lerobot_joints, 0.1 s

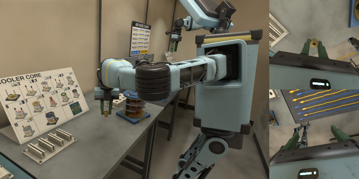R joints 4 128 21 114 129 -86 31, 339 -369 406, 0 0 -100, 0 -100 0, 110. L joints 85 66 -83 101 83 -84 -13, 438 396 129, 0 0 -100, -74 -67 0, 26. Torso joints 508. Base. Camera 26 965 493, 41 -86 -32, -89 -45 9
{"right_j1.pos": 4.0, "right_j2.pos": 127.9, "right_j3.pos": 21.0, "right_j4.pos": 113.6, "right_j5.pos": 129.2, "right_j6.pos": -85.5, "right_j7.pos": 31.4, "right_grip.pos": 100, "left_j1.pos": 85.2, "left_j2.pos": 66.2, "left_j3.pos": -83.4, "left_j4.pos": 100.7, "left_j5.pos": 82.9, "left_j6.pos": -84.3, "left_j7.pos": -13.2, "left_grip.pos": 24, "t1.pos": 507.5, "forward.pos": 0.0, "left.pos": 0.0, "turn_left.pos": 0.0}

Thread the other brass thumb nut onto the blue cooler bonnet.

{"right_j1.pos": 4.0, "right_j2.pos": 127.8, "right_j3.pos": 20.9, "right_j4.pos": 113.6, "right_j5.pos": 129.2, "right_j6.pos": -85.5, "right_j7.pos": 31.4, "right_grip.pos": 100, "left_j1.pos": 86.3, "left_j2.pos": 62.6, "left_j3.pos": -81.8, "left_j4.pos": 103.8, "left_j5.pos": 83.3, "left_j6.pos": -87.7, "left_j7.pos": 2.1, "left_grip.pos": 16, "t1.pos": 507.6, "forward.pos": 0.0, "left.pos": 0.1, "turn_left.pos": 0.0}
